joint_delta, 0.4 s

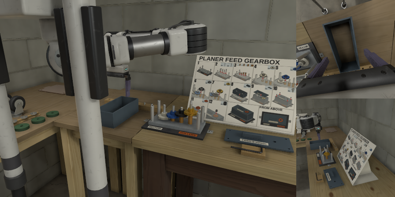R joints 55 96 -88 136 95 -87 81, 567 76 122, 0 1 -100, 2 100 1, 110. Torso joints 642. Base. Camera -237 -459 399, 86 41 -31, 42 -91 -1

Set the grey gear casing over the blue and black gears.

R497486470501469511504500 B500500500
